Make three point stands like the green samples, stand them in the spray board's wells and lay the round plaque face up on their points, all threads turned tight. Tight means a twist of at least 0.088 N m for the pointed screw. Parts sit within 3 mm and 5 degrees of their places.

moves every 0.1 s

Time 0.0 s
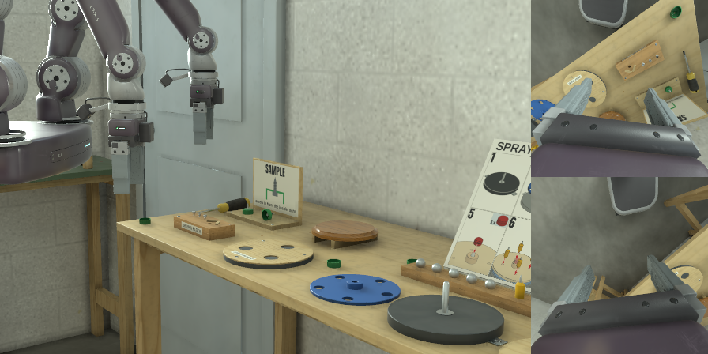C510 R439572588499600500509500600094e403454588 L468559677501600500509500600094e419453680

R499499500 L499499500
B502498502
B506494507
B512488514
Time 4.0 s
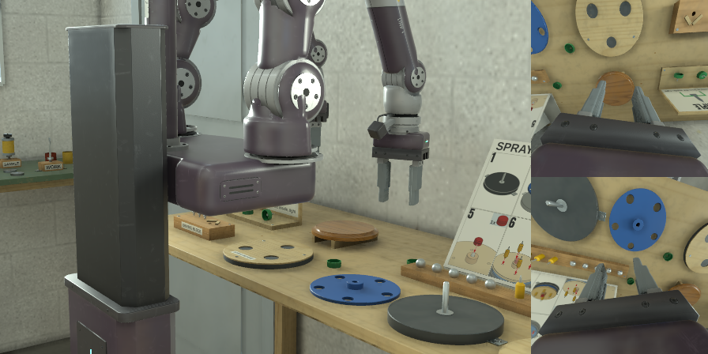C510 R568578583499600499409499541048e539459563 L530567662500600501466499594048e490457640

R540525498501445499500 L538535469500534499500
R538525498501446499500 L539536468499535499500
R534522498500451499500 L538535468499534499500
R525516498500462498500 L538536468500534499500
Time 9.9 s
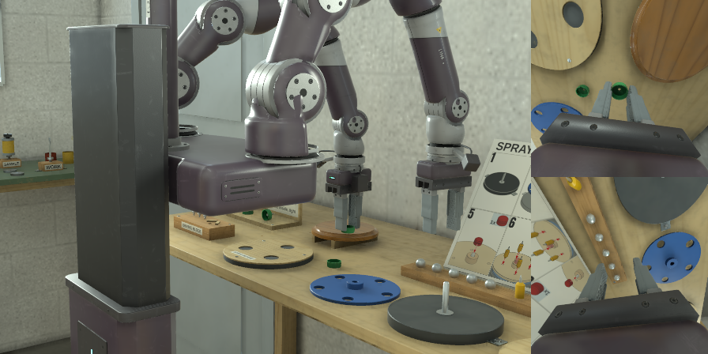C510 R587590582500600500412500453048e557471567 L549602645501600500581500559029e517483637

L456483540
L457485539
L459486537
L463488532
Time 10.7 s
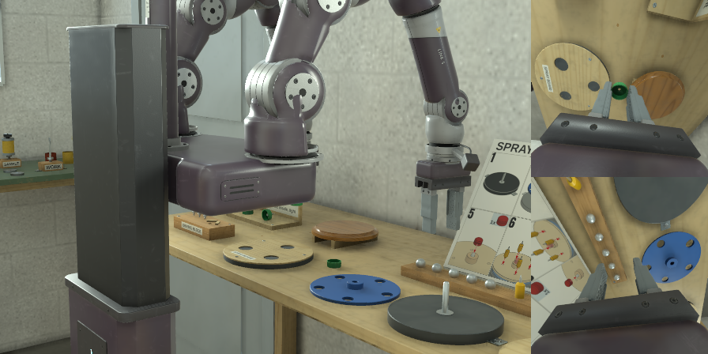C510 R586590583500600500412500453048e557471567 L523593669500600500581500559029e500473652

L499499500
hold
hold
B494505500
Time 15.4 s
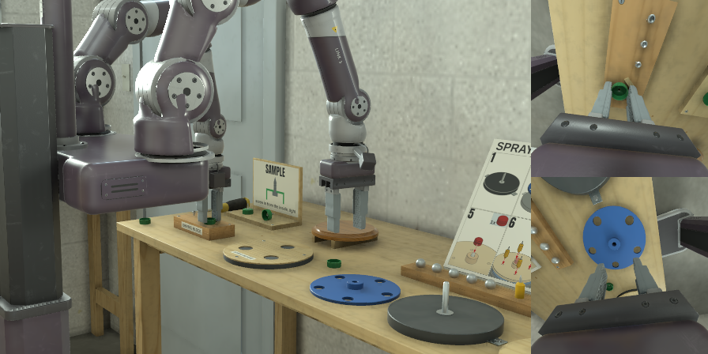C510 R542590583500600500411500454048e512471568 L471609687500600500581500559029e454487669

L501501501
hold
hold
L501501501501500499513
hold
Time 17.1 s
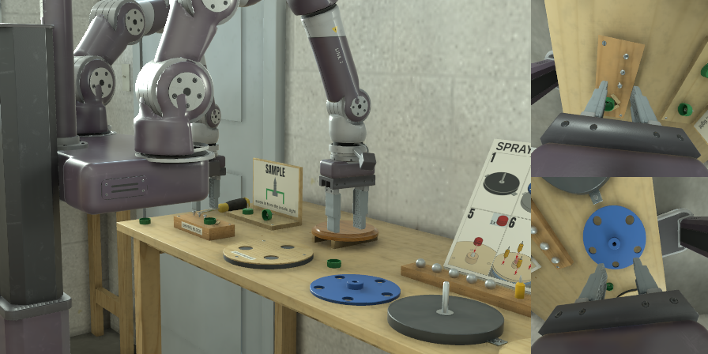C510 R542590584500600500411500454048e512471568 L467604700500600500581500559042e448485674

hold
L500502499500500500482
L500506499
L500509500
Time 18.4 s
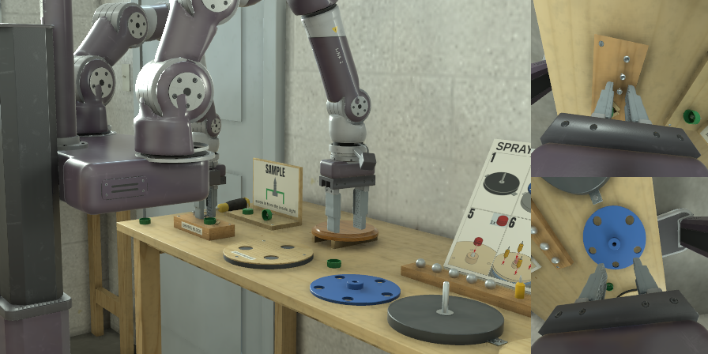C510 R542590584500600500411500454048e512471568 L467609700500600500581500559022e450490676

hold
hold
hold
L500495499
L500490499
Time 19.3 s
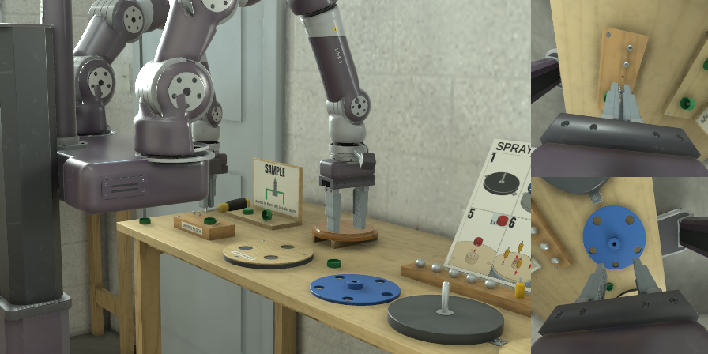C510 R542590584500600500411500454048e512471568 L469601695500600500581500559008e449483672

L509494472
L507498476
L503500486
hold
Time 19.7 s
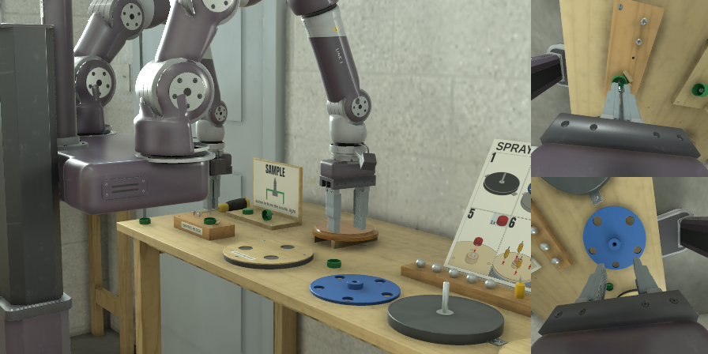C510 R542590584500600500411500454048e512471568 L471601687500600500581500559008e452480666

hold
hold
L499504500
L498508500
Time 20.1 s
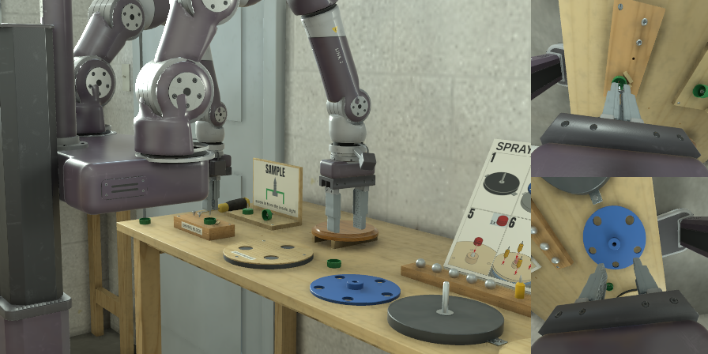C510 R542590584500600500411500454048e512471568 L471601687500600500581500559008e452481667

L498510500
L498510500
L499508499
L500505499
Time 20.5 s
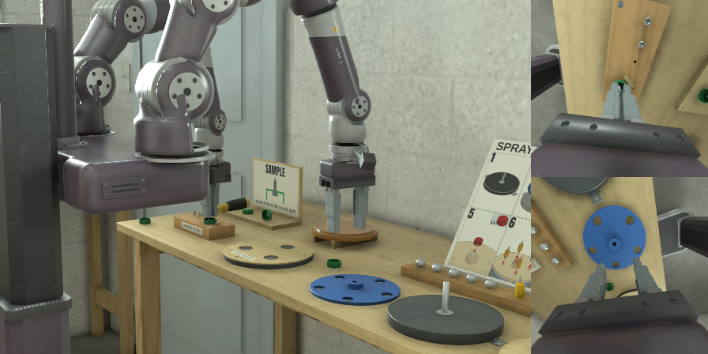C510 R542590584500600500411500454048e512471568 L471606687500600500581501559008e453484668

L500503499
hold
hold
hold
L499499500500500500538
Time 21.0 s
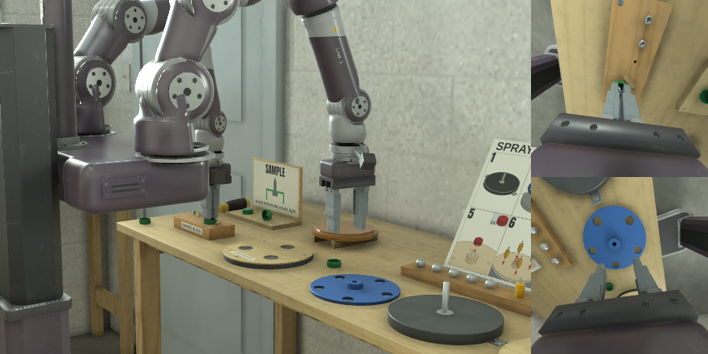C510 R542590584500600500411500454048e512471568 L471607687500600500581500559008e454485669

hold
L499499499
hold
L499497499501500500500
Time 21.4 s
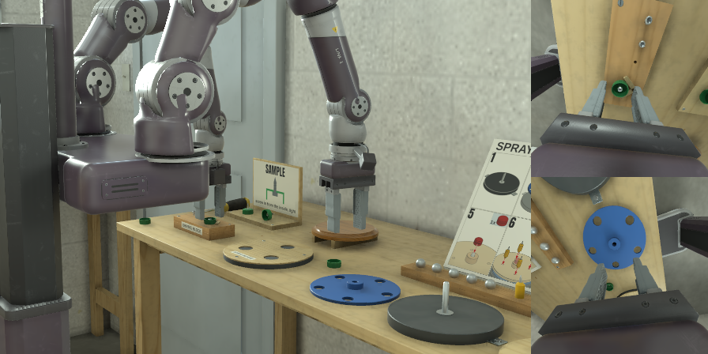C510 R542590584500600500411500454048e512471568 L471607687500600500581500559046e454485669

L499495500502500501500
L498494500506500504500
L498493500511500509500
L498493501517501513500
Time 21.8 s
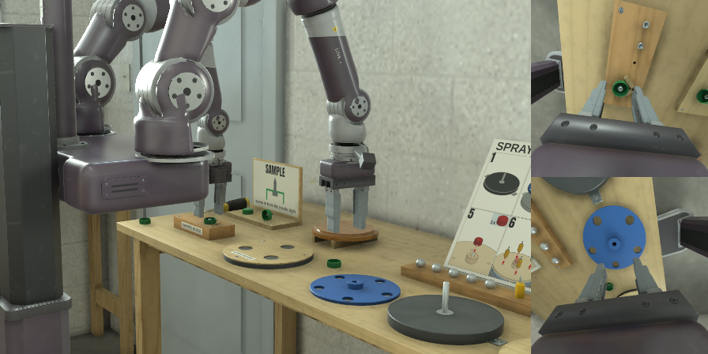C510 R542590584500600500411500454048e512471568 L470605688493599508581501559046e455484664

L497493503522501516500
L497494504524500517500
L497493504524500517500
L498494503521500515500
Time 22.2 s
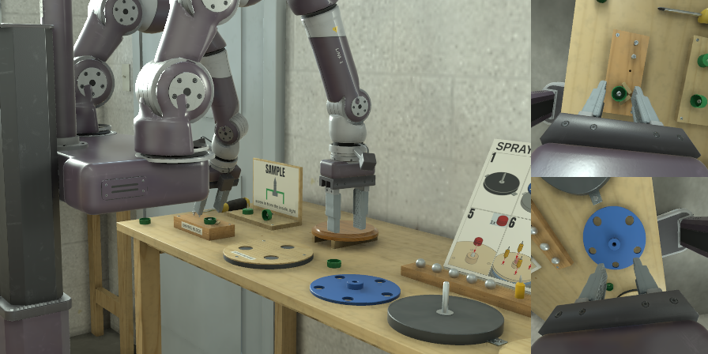C510 R542590583500600500411500454048e512471568 L470602689472588539581500559046e462489652

L498495502516501511500
L498496500510500507500
L498498499505500503500
hold
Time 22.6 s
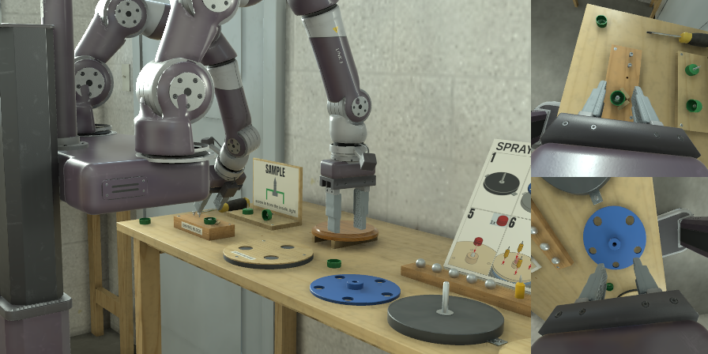C510 R542590584500600500411500454048e512471568 L470601689462576552581500559046e466494647

hold
hold
L500505500
L500511500
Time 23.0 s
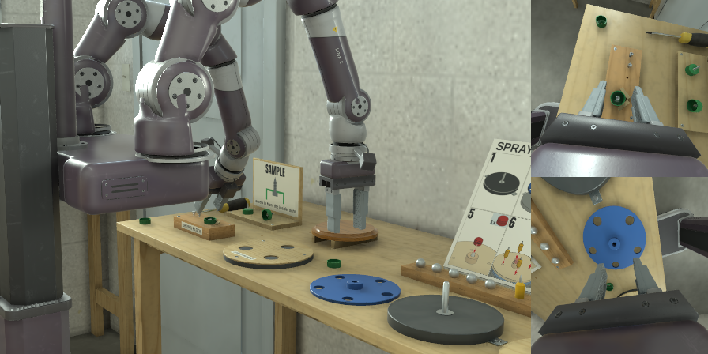C510 R542590584500600500411500454048e512471568 L470602689463576553581500558046e466495647

L500513500
L499511500
L499506499
hold
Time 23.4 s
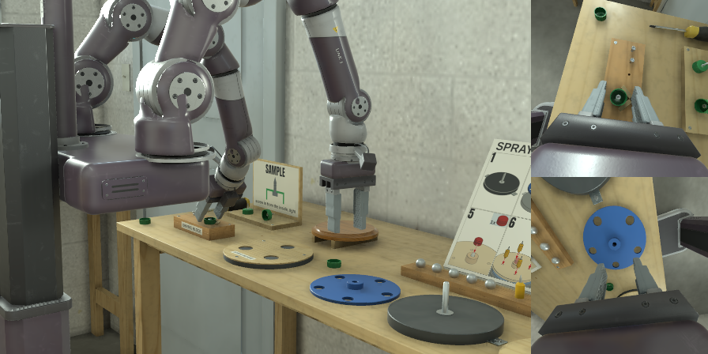C510 R542590584500600500411500454048e512471568 L470607690462576552581500559046e468499647

hold
hold
L499499500500500500478
hold
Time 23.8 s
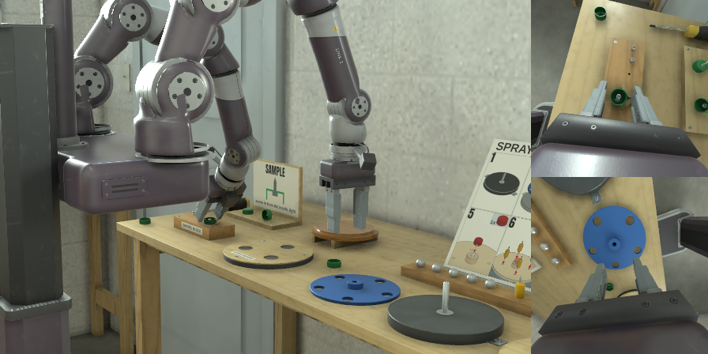C510 R542590584500600500411500454048e512471568 L470607689462576553581500559030e468499647

hold
hold
R502500501501500498500 L499497500
R507502504503500495500 L499492500500500500494
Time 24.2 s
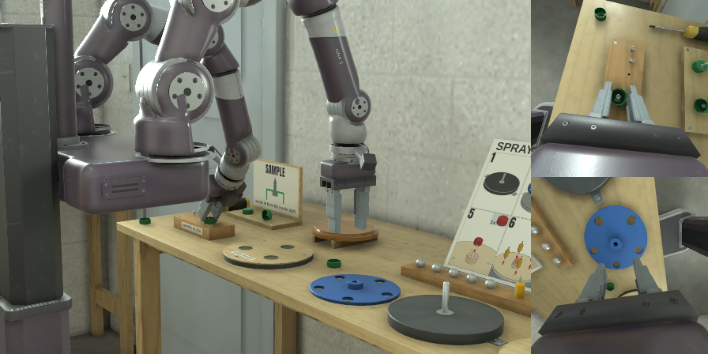C510 R543591584502600501411502454048e512471568 L470606690462576553581500558029e468499647

R516503509506500490500 L498487497498499500500
R526505514508500484500 L496482492495498501500
R535504518511500478500 L492483481489495503500
R540502522514500473500 L487487467481492504500
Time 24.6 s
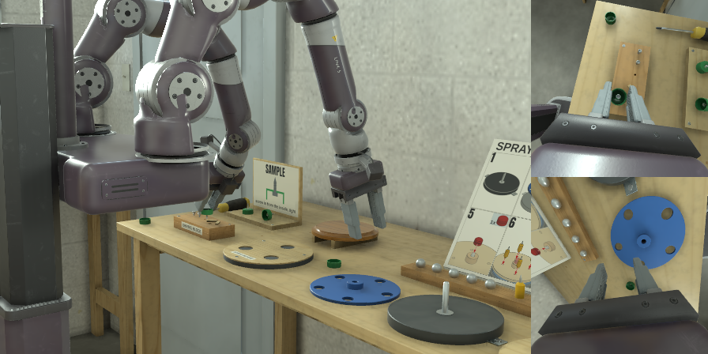C510 R555593591527595514415530456048e513474568 L468599684458581542578508562029e466492647

R542497523516500471500 L488491456474490503500
R541491521516500470500 L494492450470490499500
R536485520516500470500 L505491447469491494500
R531480519516499470500 L515487447468492489500
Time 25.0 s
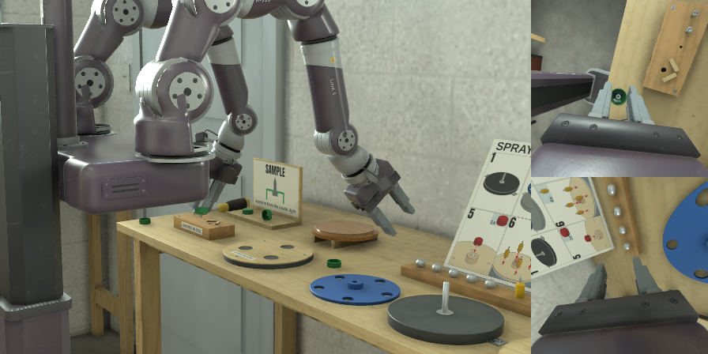C510 R572589600563571533437571467048e515482569 L467596663459591501572532562029e464483648

R523478521516496473500 L526484450469493484500
R513479525516492478500 L536480453471494479500
R499484532515486484500 L543476460475495475500
R486490540513479490500 L550471468478495472500
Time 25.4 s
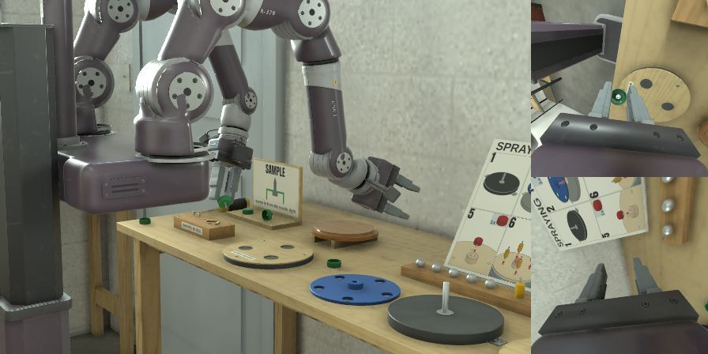C510 R576582611572542555464591478048e517490570 L482587645488592463578532554029e459476648

R475494545512473494500 L553467477482494469500
R466496546512469497500 L557462486487493466500
R460495542511467499500 L551464493491494469500
R455494536511466499500 L538471498494495476500
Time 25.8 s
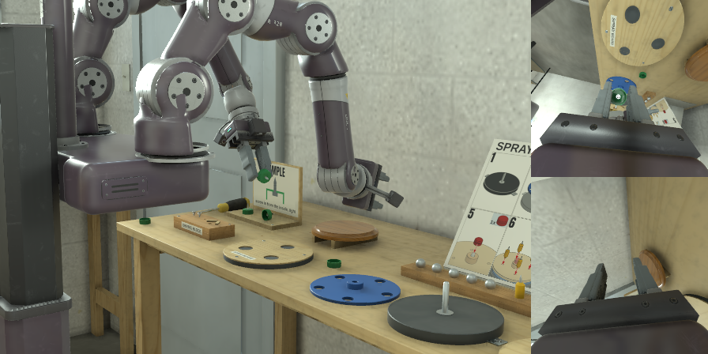C510 R562580630542528586477595480048e520497571 L504573639529581449582507557029e453471647

R452492529512467498500 L523481500497497485500
R450490522513467498500 L510491500499498493500
R449489514513468498500 L502497500
R448488505514468498500
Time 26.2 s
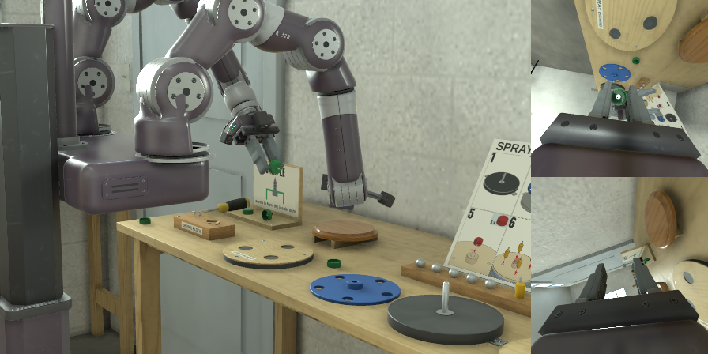C510 R542576639500510600487599490048e524503571 L508569639538577448581500559029e451471647

R448487497515467498500
R450486490515468498500
R453487485514470498500
R459489482513474498500
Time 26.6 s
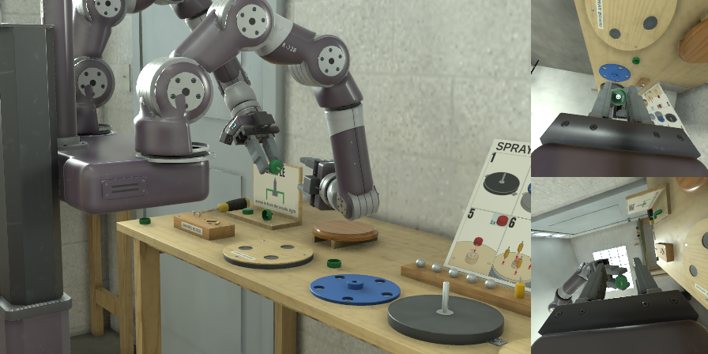C510 R522571634458491590491599506048e526510571 L508569639537577448581500559029e451471647

R468491484511479499500
R478494488508485500500
R486496493505491500500
hold
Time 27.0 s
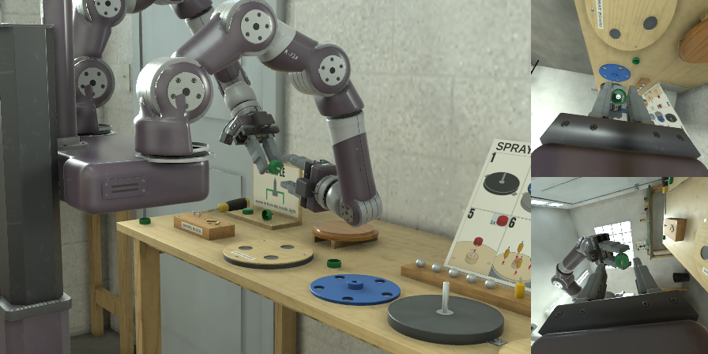C510 R515569630443483580490598514048e527514573 L508569639537577448581500559029e451471647

hold
R499499499500499500500
hold
hold
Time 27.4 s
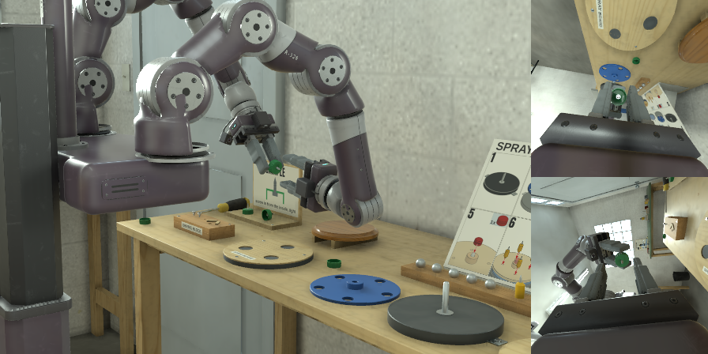C510 R515569630442482580489598514048e527515573 L508569639537577448581500559029e451471647

R495499503
R491499508
R488499512
R487499513
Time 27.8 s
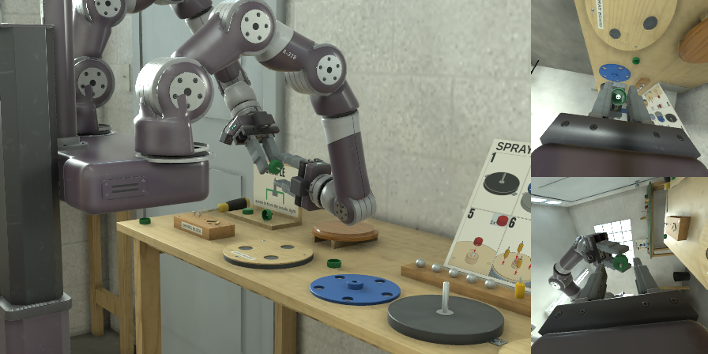C510 R511569634442482580489598514048e525514575 L508569639537577448581500559029e451471647

R489499511
R493498507
R496498503
hold
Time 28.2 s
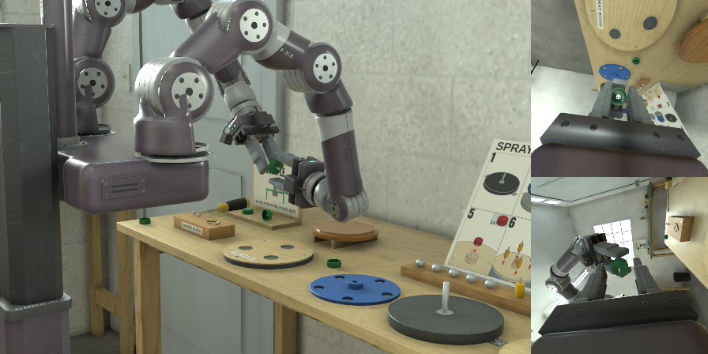C510 R509568637442483580489598514048e523514578 L508569639537577448581500559029e451471647

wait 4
R500499499
hold
hold
hold
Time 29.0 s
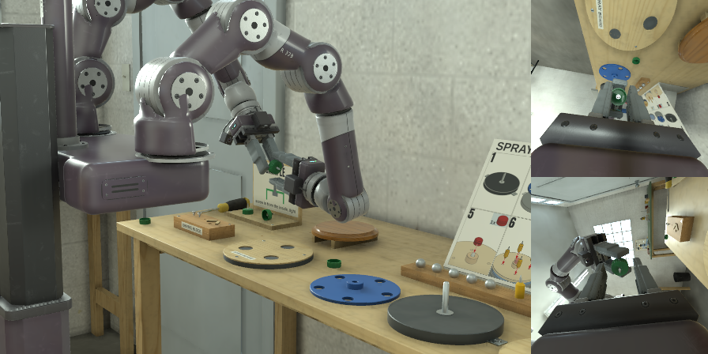C510 R509568637442483580489598514048e523514578 L508569639537577448581500559029e451471647

R499500499500500500474
hold
hold
hold
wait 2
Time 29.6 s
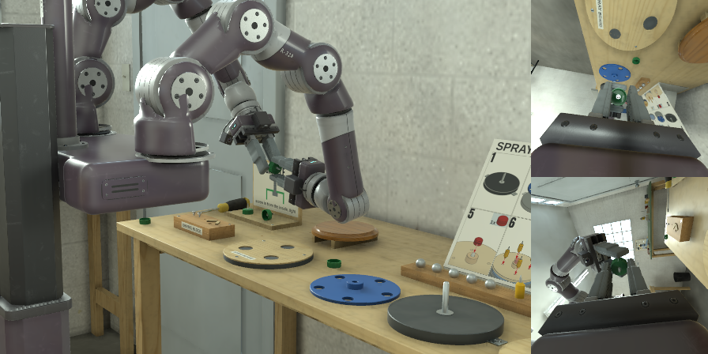C510 R509569637442483580489598514029e523514578 L508569639537577448581500559029e451471647

R499499500500500499490 L499499499500500499521
hold
R499499499500500500500 L499500499500500500500
hold
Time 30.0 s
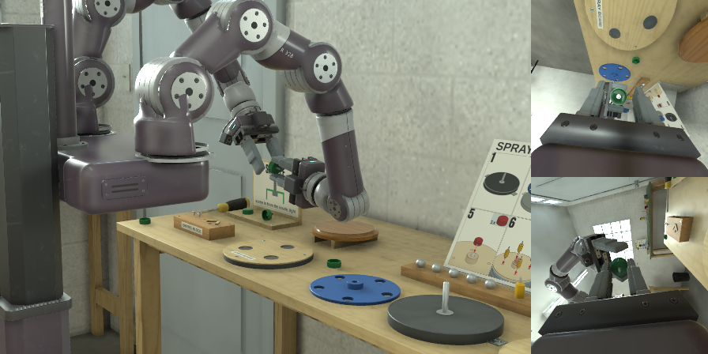C510 R509569637442483580490599514029e523514578 L508569639538577448581500559050e451471647

L498498502
R499499500e501501500 L495496505e495501501
Re499501501 L491496510499498502500
L487496515498493505500
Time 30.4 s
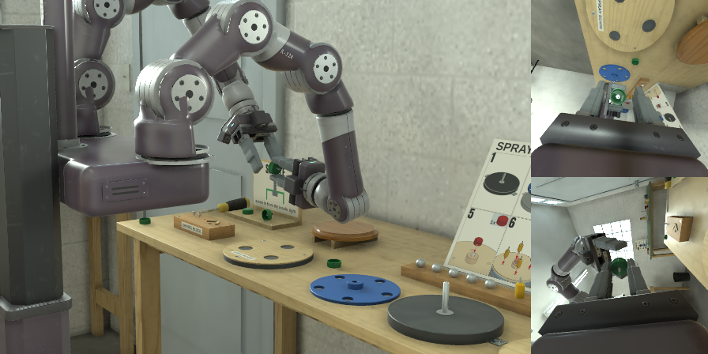C510 R509569637442483580490598514029e523514578 L506569641538577448580501560050e449471647

L485498517495485511500
L486503516492474519500
R499499499507502490500 L487507514490465526500
R499499499520506473500 L488510512490458529500
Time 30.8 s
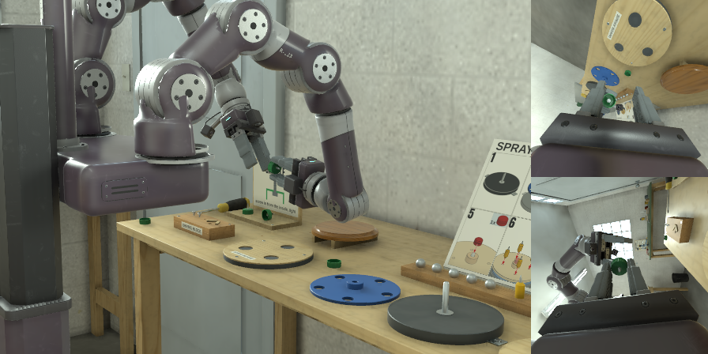C510 R509568637442483580495598517029e523514578 L501570649535581453552525582050e447469650

R499499499530509460500 L489512510490454530500
R499499499533509456500 L489512510490452530500
R499499500533509455500 L488512510490450529500
R499500500533510455500 L489511511491449527500
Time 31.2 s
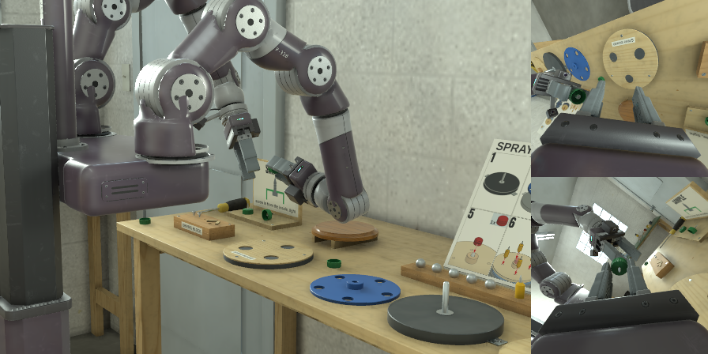C510 R509568637442483579554565554029e521515576 L496575653528588462473545585050e449468651

R499500499532510456500 L489511511493449525500
R499499499533510455500 L489512510494448524500
R499499499526507465500 L489512510495447523500
R499499499513503483500 L489511510496446521500
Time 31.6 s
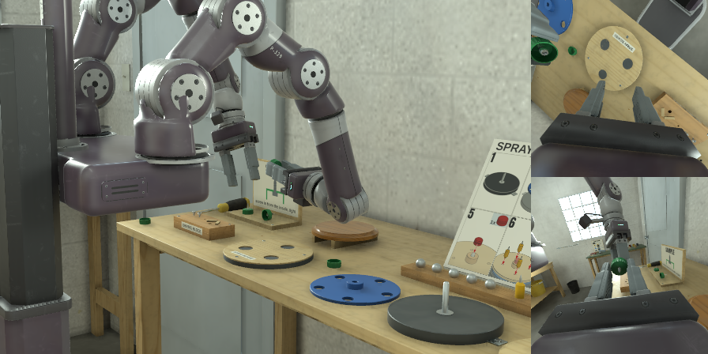C510 R509569637442483580581497558029e518516575 L492580658520594472411530534050e452468653

L489511510498446519500
L488511510499445518500
L488511511499444517500
L489511511500444515500
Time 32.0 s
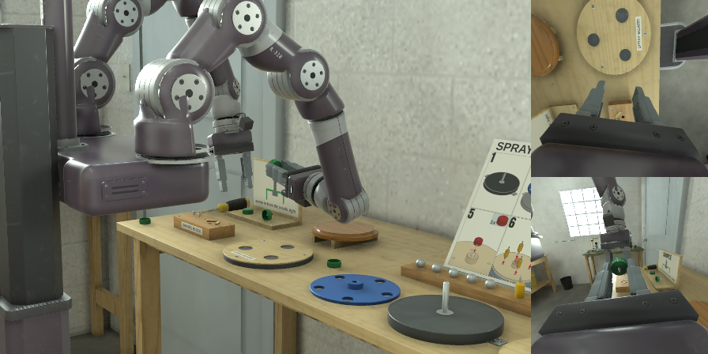C510 R509568636442482579581492558029e518517574 L487586663513598483410504457050e454468654

L489511511502443513500
L488511511504443512500
L489510510504445511500
L490509509505449509500
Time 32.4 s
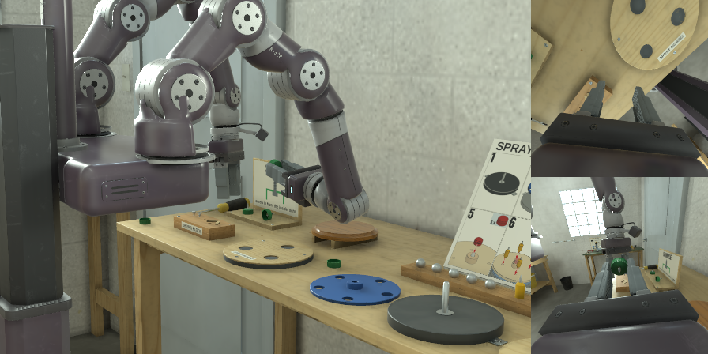C510 R509568636442482579581492558029e518517574 L483590668505600494470495405050e457470655

L491508507505457506500
L494505505504469504500
L496502503502482502500
hold
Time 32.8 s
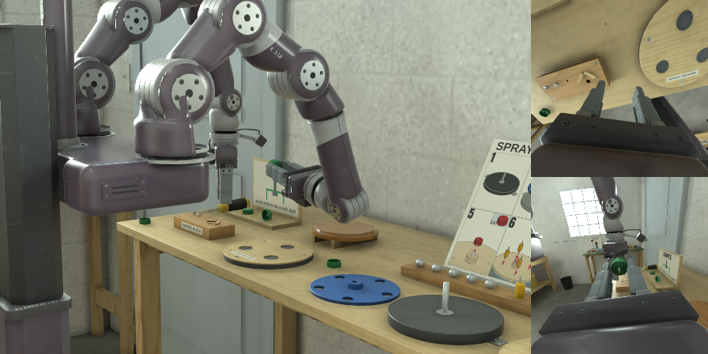C510 R509569636442482579581492558029e518517574 L481593671500600500518500402050e459472656

L499500500501498500500
hold
L499499499
hold
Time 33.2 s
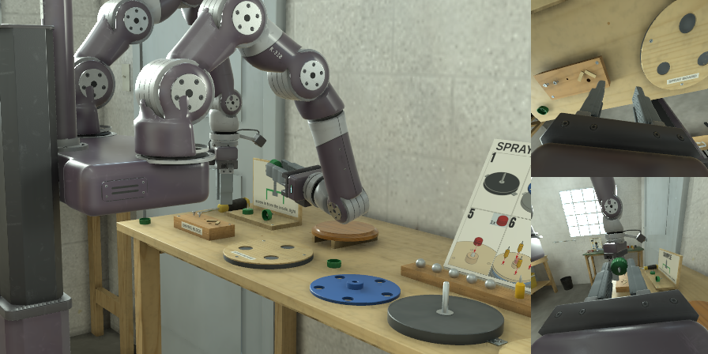C510 R509569636442482579581492558029e518517574 L481593671500600500519500402050e459472655

B504502500
B514508500
B528515501
B540521501
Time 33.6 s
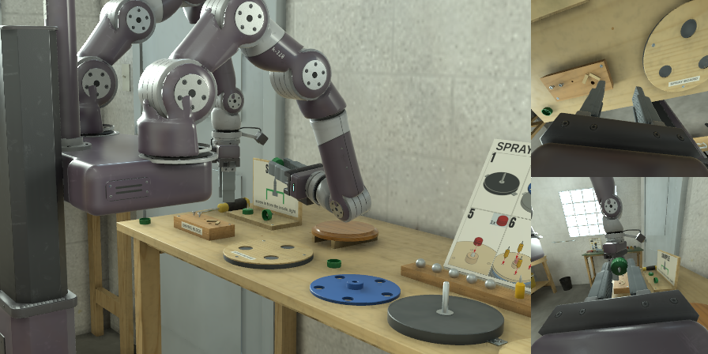C510 R511568641442482579581491558029e521517581 L483592675500600501519501402050e462472661

B546525502
B547526502
R499499500 B541522501
B530516500
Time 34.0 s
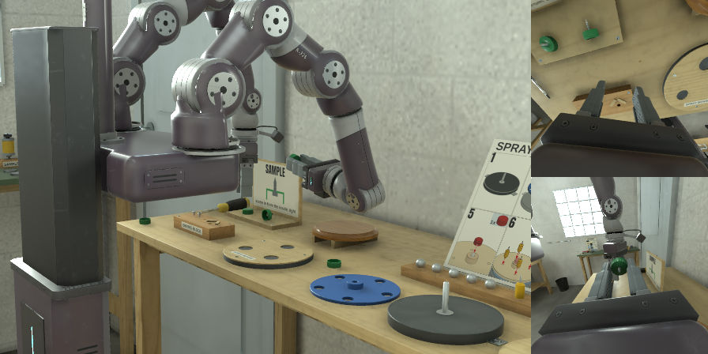C510 R521569664441483579581492558029e530517600 L493594698500600500520500402050e471472681

B515508500
hold
hold
hold
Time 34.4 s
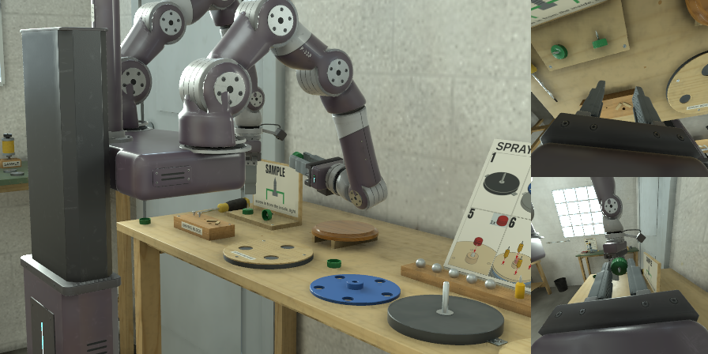C510 R522568666441482579581492558029e532516604 L494593700500600501520500402050e473471685

hold
hold
hold
hold
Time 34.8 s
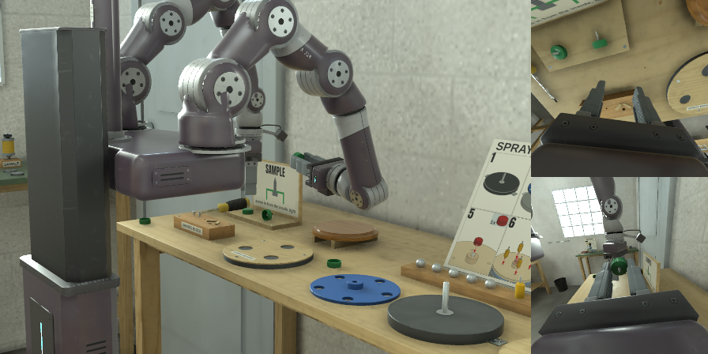C510 R523569667441482579581492558029e532517604 L494593701500600500520500402050e473472685

hold
L497499507500498500500
L495501518500496500500
L493502532500494500500
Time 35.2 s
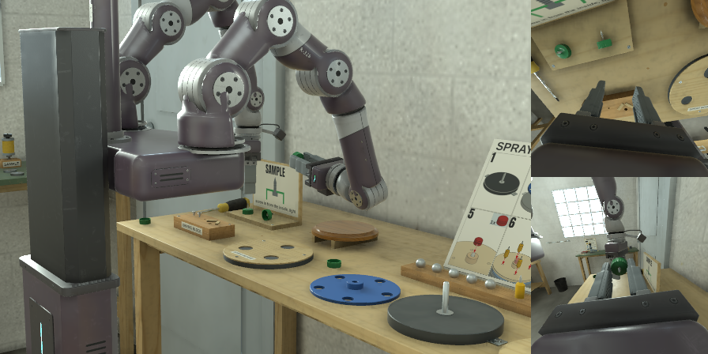C510 R523568666442482579581492558029e532517604 L493593704500600500522500403050e472473687

L490502544500491500500
L487502554500489500500
L485502559500488500500
L485502561501487500500
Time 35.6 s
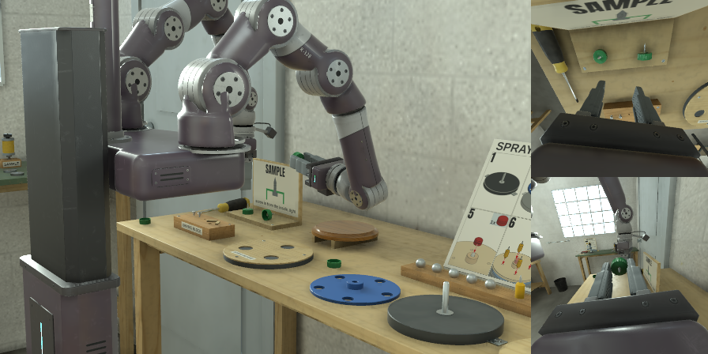C510 R523568666442482579581492558029e532517604 L489594725500600499537499407050e466478699

L484503562501487500500
L485503563501487500500
L486503560501488500500
L489506550501489500500
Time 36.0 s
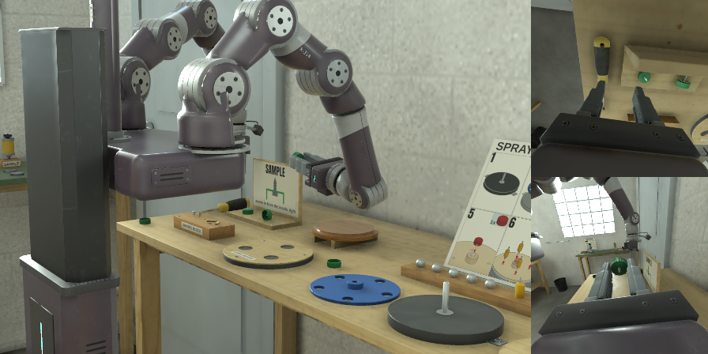C510 R523568666442483579581492558029e532517604 L483596752500600499553499415050e460488712

L493509538501491500500
L498513521502494500500
L502515506502497500500
L504512498
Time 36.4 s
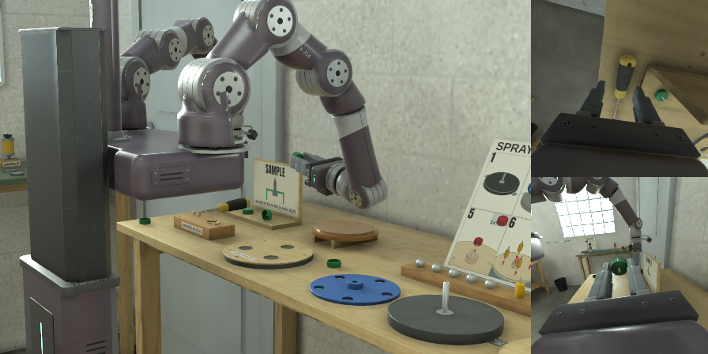C510 R522568667442483579581492558029e532517604 L482601763500600500561499421050e458497717

L504508495
L502504496
hold
hold
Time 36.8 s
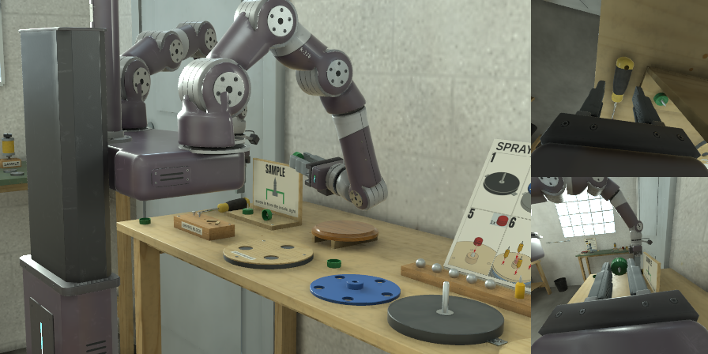C510 R523568666441482579581492558029e532517604 L483604762500600500561500421050e459499717

hold
hold
hold
L500498498
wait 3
